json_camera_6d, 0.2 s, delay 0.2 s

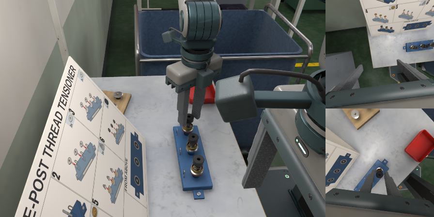R 69 21 703, -2 75 66, 81 -37 45, 35. L 129 142 313, -2 75 66, -10 -66 75, 128. Base. Camera 555, 2 -75 -66
{"right": {"position": [0.069, 0.021, 0.703], "rotation": [-0.582, -0.545, 0.604, 0.813, -0.371, 0.449], "gripper": 0.035}, "left": {"position": [0.129, 0.142, 0.313], "rotation": [-0.994, 0.052, -0.094, -0.105, -0.657, 0.747], "gripper": 0.128}, "base": [0.000, 0.000, 0.000]}

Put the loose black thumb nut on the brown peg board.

{"right": {"position": [0.069, 0.021, 0.702], "rotation": [0.441, -0.585, 0.681, 0.897, 0.307, -0.317], "gripper": 0.035}, "left": {"position": [0.129, 0.142, 0.313], "rotation": [-0.994, 0.051, -0.095, -0.105, -0.657, 0.747], "gripper": 0.128}, "base": [0.000, 0.000, 0.000]}
